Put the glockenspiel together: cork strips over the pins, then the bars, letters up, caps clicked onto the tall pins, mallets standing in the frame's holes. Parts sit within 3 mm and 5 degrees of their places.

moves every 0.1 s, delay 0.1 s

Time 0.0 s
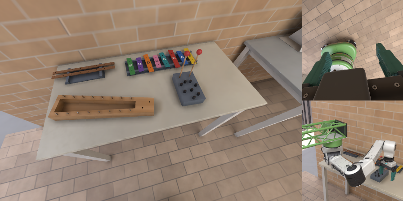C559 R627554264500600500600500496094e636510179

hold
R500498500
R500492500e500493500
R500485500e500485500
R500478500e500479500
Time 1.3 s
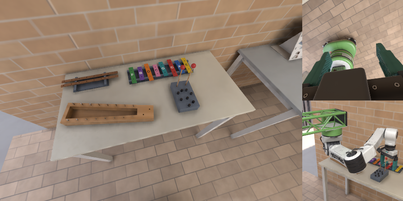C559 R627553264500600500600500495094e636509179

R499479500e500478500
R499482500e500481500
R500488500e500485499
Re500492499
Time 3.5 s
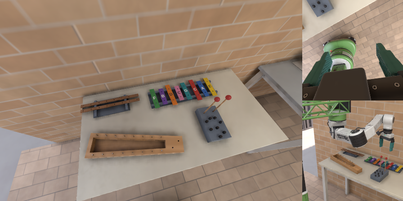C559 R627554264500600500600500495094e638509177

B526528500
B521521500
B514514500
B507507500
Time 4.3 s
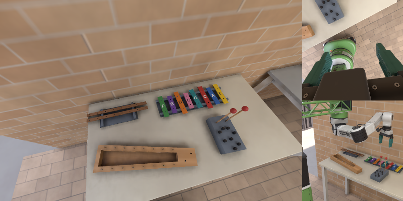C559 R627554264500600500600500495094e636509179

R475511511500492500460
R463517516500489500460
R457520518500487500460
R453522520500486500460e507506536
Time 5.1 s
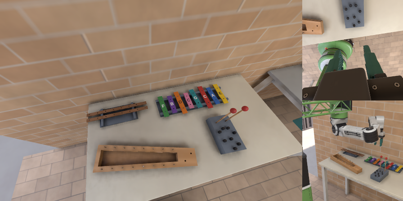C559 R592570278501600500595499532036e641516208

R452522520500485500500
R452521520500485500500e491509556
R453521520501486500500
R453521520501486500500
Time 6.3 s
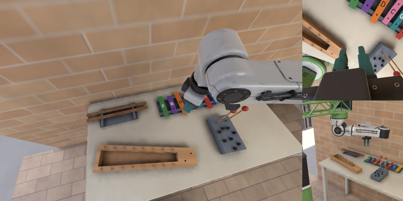C559 R530599303501600501556498583025e610533273

R451521517501485500500
R451521516501485500500
R451521516501486501500
R451522515501486501500e453511522
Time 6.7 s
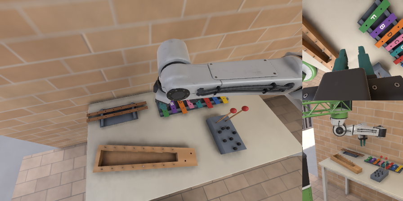C559 R509608310501600502536498593025e591540286

R452522515501486500500e453509519
R451521516501485500500e452509516
R451521516501485501500e450511513
R451521516501486501500e449510510
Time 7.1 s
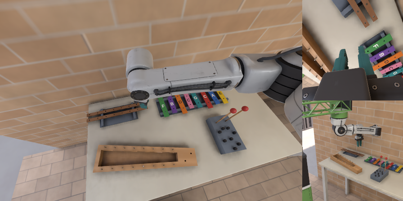C559 R488618317501600502515497599025e569544293

R451521516501486500500e449510506
R451521516500485500500e446510503
R451520516500485501500e445509500
R451520516501486501500e444508496
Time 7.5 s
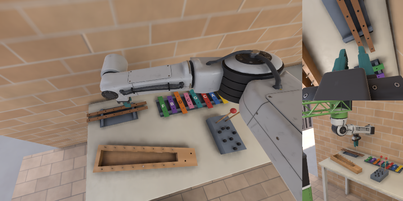C559 R467628323501600502493498600025e545548295

R453520515501487501500
R462516513501489501500
R474511510501492501500
R486505506501496501500
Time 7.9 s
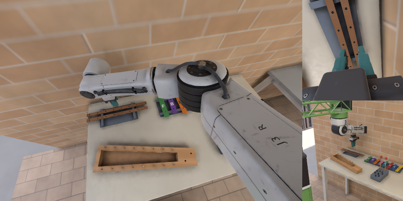C559 R450635328500600503477497597025e525552291

hold
hold
hold
hold
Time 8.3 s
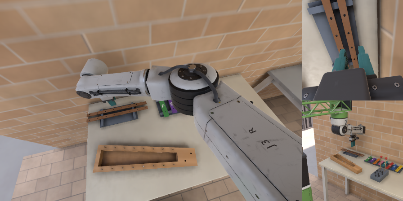C559 R449635329499600503476496597025e524552290

hold
hold
R500499501
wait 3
R501509499
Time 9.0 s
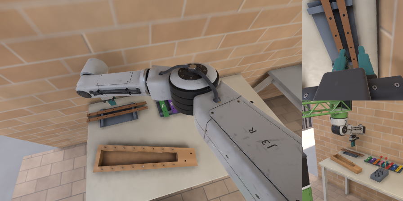C559 R449635329499600503476496597025e523552290

R501519498499499499500
R502529497498499499500
R502533497498500500500e488515491
R502529498498500500500
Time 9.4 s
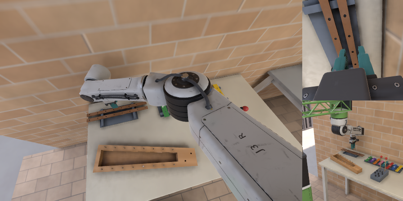C559 R450647328500600501475499597025e520558287

R501521499
R501516499
R500512500
R500506500
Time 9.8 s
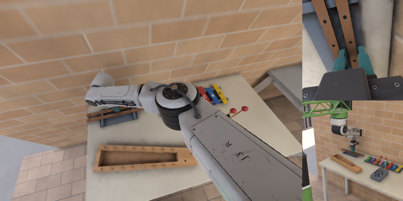C559 R450654328500600500475500597025e516562284

R500502500
hold
R500500499500500500475
hold
hold
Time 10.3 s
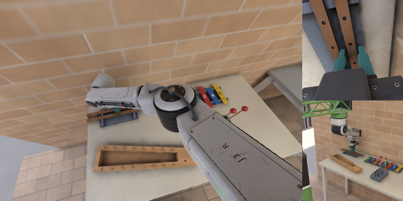C559 R450655328500600500475500597025e516563284

hold
hold
hold
R500497500
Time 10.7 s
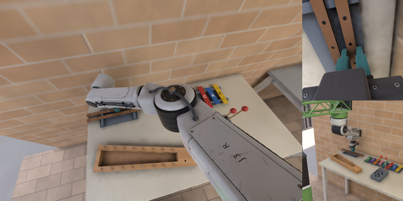C559 R450655328500600500475500597017e516563284

R500486500
R500474500
R503465496e520481515
R507464488e527480516
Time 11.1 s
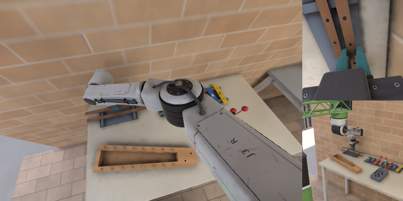C559 R450645327500600501475499597017e521558288

R516477474499503500500e537487514
R525492461499506500500
R529500455500508500500
R530502453499507500500
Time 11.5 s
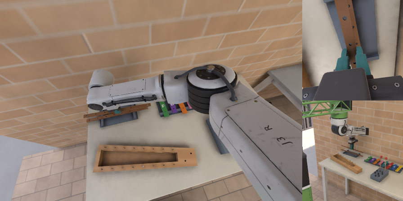C559 R459639313500600501482499598017e539555292

R529502453499507499500
R530502453499507499500e534507497
R529503452499507500500e533507496
R530503453499507500500
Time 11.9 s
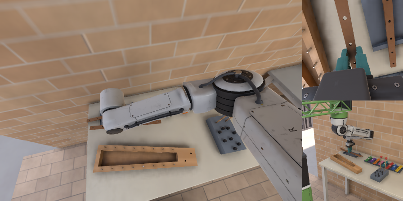C559 R471640296500600500491500600017e552558292

R529502453500506499500
R527501455500506500500
R522501464499505500500
R516501476499504500500
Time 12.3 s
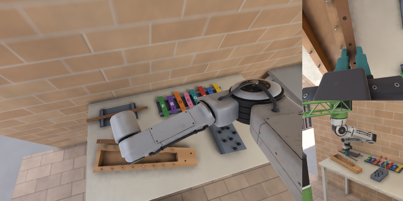C559 R484640275500600500501500600017e567564287

R508501487
hold
hold
hold
R500503500
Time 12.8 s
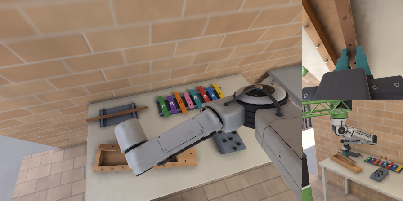C559 R486641272500600500503500600017e569565286

R501508500
R501511500e498502499
R500512500
R500513500
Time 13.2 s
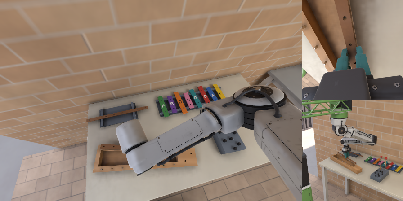C559 R486644272500600500503500600017e568566286

R500513500
R500508500
R500502500501500499500
hold
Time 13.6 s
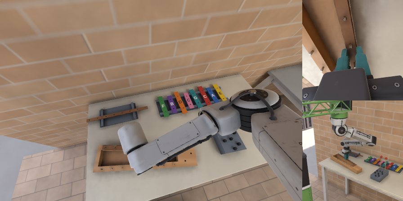C559 R486649272500600500503500600017e568568285

hold
R500501500500500500511
hold
hold
hold
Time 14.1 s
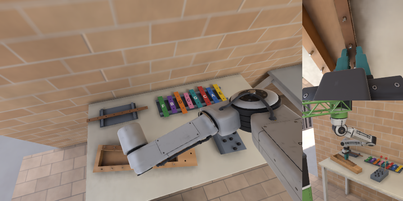C559 R486649272500600500503500600022e568568285

hold
hold
R500497500
R500487500
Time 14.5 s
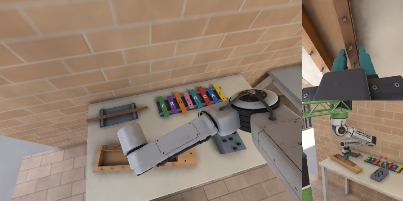C559 R486649272500600500503500600028e568568285

R499476502500500500503
R492473511500498500500
R484477523500496500500
R476485533499494500500
